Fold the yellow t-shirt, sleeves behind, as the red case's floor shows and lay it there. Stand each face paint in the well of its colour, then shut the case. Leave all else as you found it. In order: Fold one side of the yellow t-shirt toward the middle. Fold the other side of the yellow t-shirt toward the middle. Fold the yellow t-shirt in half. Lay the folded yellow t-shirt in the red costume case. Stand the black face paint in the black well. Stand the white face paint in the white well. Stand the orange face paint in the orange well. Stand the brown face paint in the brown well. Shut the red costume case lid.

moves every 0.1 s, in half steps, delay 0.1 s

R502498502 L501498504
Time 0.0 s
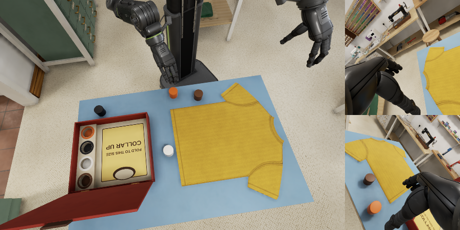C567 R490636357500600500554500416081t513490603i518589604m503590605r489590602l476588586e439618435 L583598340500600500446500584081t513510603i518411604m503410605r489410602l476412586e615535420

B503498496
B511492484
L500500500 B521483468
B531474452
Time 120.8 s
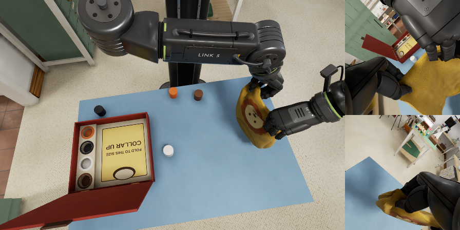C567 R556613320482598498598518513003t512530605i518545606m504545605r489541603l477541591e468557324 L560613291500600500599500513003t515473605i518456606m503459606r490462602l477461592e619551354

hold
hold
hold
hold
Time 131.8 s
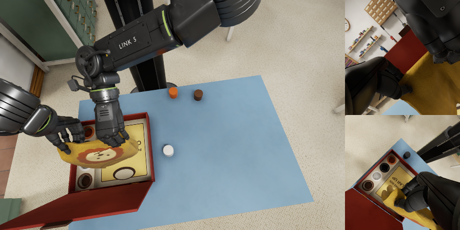C567 R427611277508582443490557581002t514531605i518546606m502544604r490540603l477540591e370535319 L456611280504596471488529595003t517473605i518456606m502460606r490463602l477461592e519543325

R501510474 L503512476490500500500
R501512474 L503512476490500500500
R501514476 L503514476490500498500
R503516478 L504518480490500498500e484510499
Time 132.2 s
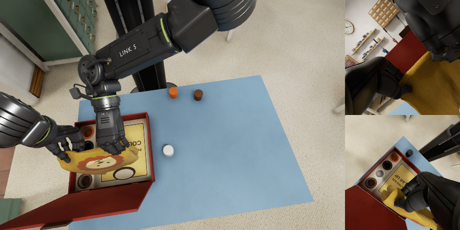C567 R427613272507582443490557581002t514531605i518546606m502544604r490540603l477540591e373537318 L456613276505594466488534593003t517473605i518456606m502460606r490463602l477461592e518545325

R504520482 L503522484490500498500e485518501
R503526484 L505526485490500500500e485520501
R503530486 L505530487490500500500
R503532486 L505534487490500500500
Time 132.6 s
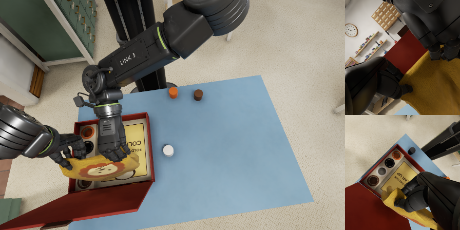C567 R427617268508582443490557581002t514531605i518546606m502544604r490540603l477540591e376540317 L456616271506592460488540591002t517473605i518456606m502460606r490463602l477461592e515548326

R503532484 L505532487492498498500
R503528484 L505528485492498498500
R503524484 L505524485492500498500e493532507
R503520484 L503520484e494532507
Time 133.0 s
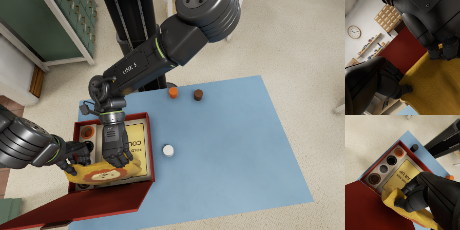C567 R427623264508582443490557581002t514531605i518546606m502544604r490540603l477540591e379544316 L457622268507590456488544589002t517473605i518456606m502460606r490463602l477461592e513552326

R504518482 L503518484494500501500e498534510
R504514482 L506514483494500501500e498532510
R504512482 L505514485494500499500e498530510
R503510484 L505512485494500499500e500528510
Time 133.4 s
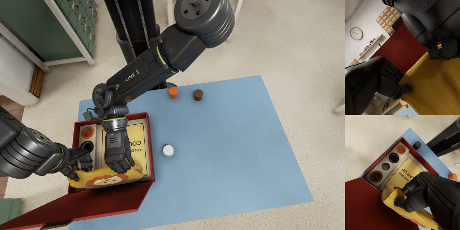C567 R428626261508582443490557581002t514531605i518546606m502544604r490540603l477540591e383547316 L457626265507588453488548587002t517473605i518456606m502460606r490463602l477461592e512558328

R502508488 L503508486e496524507
R502504492 L504504493
hold
hold
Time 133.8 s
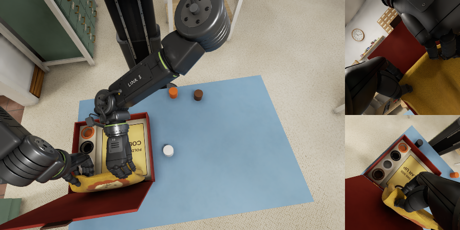C567 R428628258508582443490557581002t514531605i518546606m502544604r490540603l477540591e386549315 L458628262507587451489550586002t517473605i518456606m502460606r490463602l477461592e512562329

hold
hold
hold
hold
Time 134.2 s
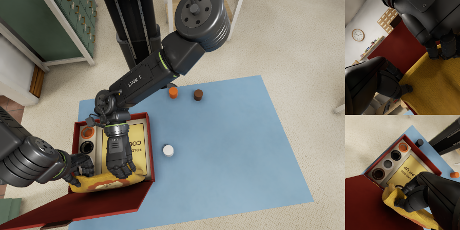C567 R428628258508582443490557581002t514531605i518546606m502544604r490540603l477540591e386549315 L458628262507587451489550586002t517473605i518456606m502460606r490463602l477461592e512562329

hold
hold
L502498502
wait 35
R500502508 L501502506
R500506512 L500508510
R499510516502498500500 L499512516
